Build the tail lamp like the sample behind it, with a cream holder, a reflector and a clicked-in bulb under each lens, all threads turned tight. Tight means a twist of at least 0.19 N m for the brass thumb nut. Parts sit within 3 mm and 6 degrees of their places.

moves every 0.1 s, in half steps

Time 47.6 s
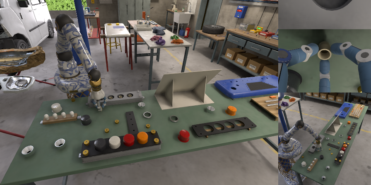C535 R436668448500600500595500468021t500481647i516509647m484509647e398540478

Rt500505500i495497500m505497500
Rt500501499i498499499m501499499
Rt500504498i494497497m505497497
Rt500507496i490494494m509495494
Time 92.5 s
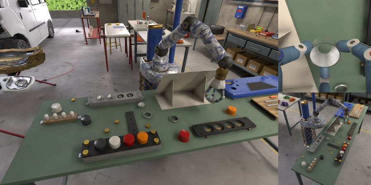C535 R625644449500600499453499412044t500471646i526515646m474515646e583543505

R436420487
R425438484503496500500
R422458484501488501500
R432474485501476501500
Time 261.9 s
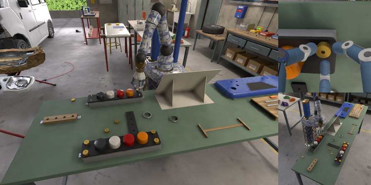C535 R503658492494600497597505477028t500478646i520511646m481512647e534527530

R501500501506390503500e486500514
R500500500506390503500
R500500500507388504500
R500504500507388504500
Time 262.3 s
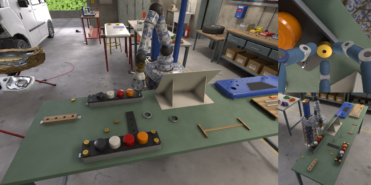C535 R503658492495600497583506556028t500478646i520511646m481512647e530527533

R500506500506398503500t500501500i498499500m502498500e467508521
R500506500503436503500t500504500i496498500m504497500
R499504501500476500500m504497500
Rt500504501i501501500m504497500e490504504
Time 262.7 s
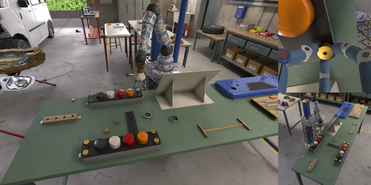C535 R503659492495600496555506583023t500480646i518511647m484509647e526529535

Rt500499500m504497500
Rt500498500m504498500
R503502500t500502499i499499499m501500499
Rt500507498i494496498m505498497
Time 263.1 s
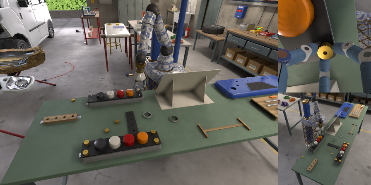C535 R503659492495600496555506583022t500480647i519511646m487507646e525529536

Rt500508498i493496498m506497497
Ri493496497m506496497
Rt500507497i492495496m507495496
Rt500509496i491494495m508495495
hold
Ri491494496
Rm508495496
R499500501500508500500t500509496i490493496
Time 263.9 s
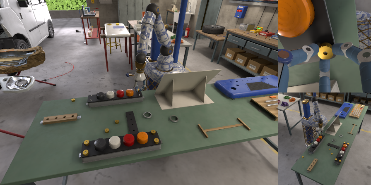C535 R503659492495600496556506583019t500482647i517511646m488507646e525529536

R499500501499548499500t500510496i490493495m509495495
R500500500494592497500i489493495m510494495
R500500500493614496500t500512495i488493494m511493494
R500498503493620496500
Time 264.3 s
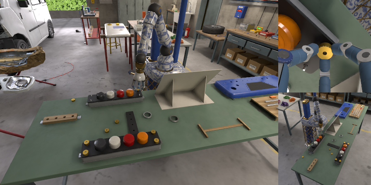C535 R503659492495600496594506532018t500481647i517510646m488507646e528528533

R500498503493622496500
R503500503494622494500t500513494
R503500503494620494500
R504500504494620494500
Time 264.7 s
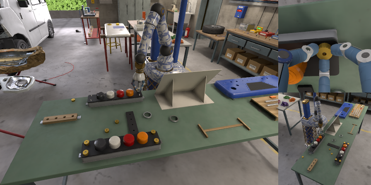C535 R503659492495600496585502448018t500481647i516510645m487507646e533528529

R506498503493620496500
R506498503493620496500i491494495m514493492
R507500501494620494500
R507500501494620494500
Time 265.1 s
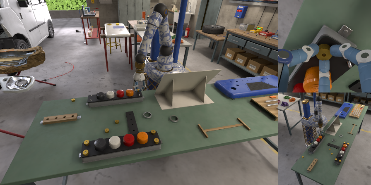C535 R502659492495600497515498401018t500482647i514510645m486508647e537528525

R506498500493620496500
R507498499493620496500
R507498499493620496500i493494496m514491492
R507498499492620494500
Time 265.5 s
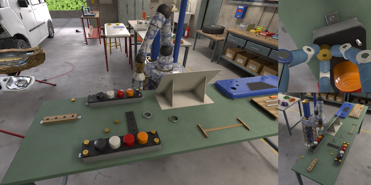C535 R502659492495600497434494425018t500483646i514511645m485509647e542529521

R507498499492620494500
R506498497493620496500t499510495
R507498496493620496500t499509495i491492495m514489491
R506498494493620496500
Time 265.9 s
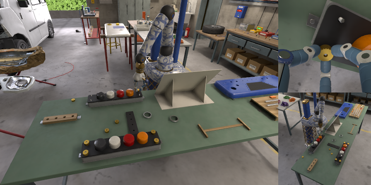C535 R503660493495600497400495503018t500485645i515512646m486511647e547530517

R504498496492620494500
R504498496493620496500
R504498496493620496500
R504498496492620497500t499509496i490493494m512487492
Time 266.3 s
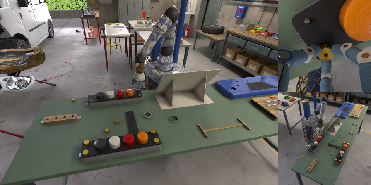C535 R503660492495600497438500579018t500484645i516511646m487511646e553532511

R504498496492620497500
R503496497493612496500t499506497i492496496m509491495
R503492497494572497500t500502499i497499499m503497499
R503488497497520500500t500500499i500501500m499501500
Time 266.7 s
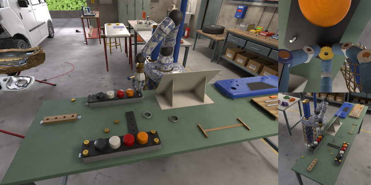C535 R503659492495600496497504600020t500484646i518512647m488511647e558535507

R501490499501460501500t500499500m498500500
R501496499506414503500t500498500i501500500m498501500
R499498499507394504500t500497500i502500499m497501500
R500498500507390504500
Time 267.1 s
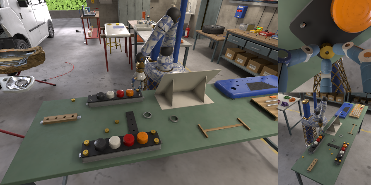C535 R503658492495600497440500580024t500481645i519513646m485512646e555532511

R500500500507388504500i501500500
R500500500506388503500i499500500
R499500499506390503500
R500500500506390503500
